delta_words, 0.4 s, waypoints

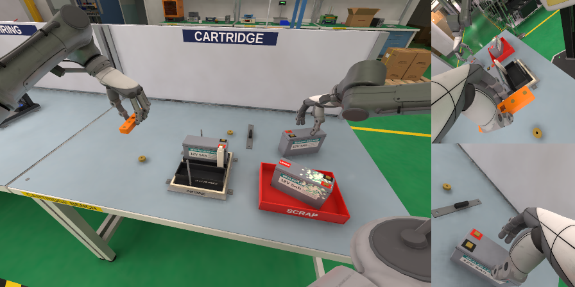R 330 364 543, 0 100 0, -18 0 98, 53, tips 13 16 134, 26 86 136, 7 85 136, -11 44 71. L -258 293 482, 0 100 0, -98 0 20, 20, tips 15 -32 134, 25 -69 135, 6 -68 136, -11 -68 131. Base. Head -24 39. Camera 484, 0 63 77, 100 0 0

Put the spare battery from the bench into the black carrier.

R right 1 down 30 near 1 tipaway 0 close 1t500500500i500500500m500500500r500500499 L right 0 close 15t500475491i499515495m501508497r500502500 B500500500 E501500
